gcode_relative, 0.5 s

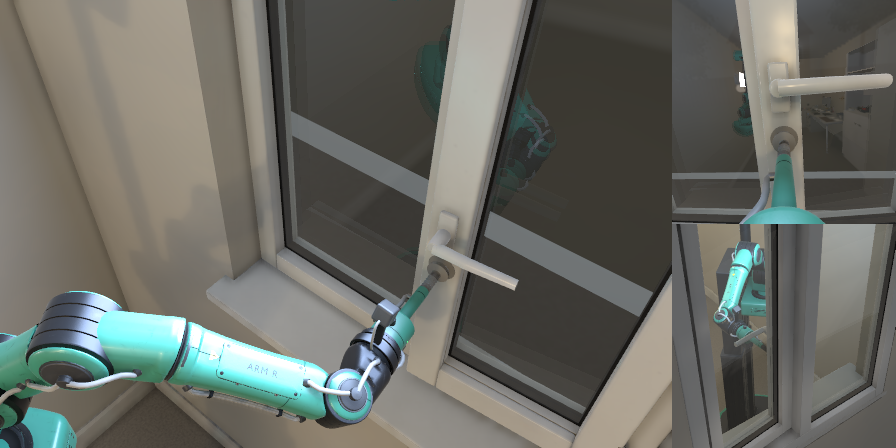R 201 -704 1418, 76 -65 0, -65 -76 1, 40. Camera -402 -476 2130, 70 -7 -71, -10 -99 1

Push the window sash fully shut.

G91 G1 X15.2 Y-13.7 Z0.7 A0.1 B-0.3 C-3.4 S40.0
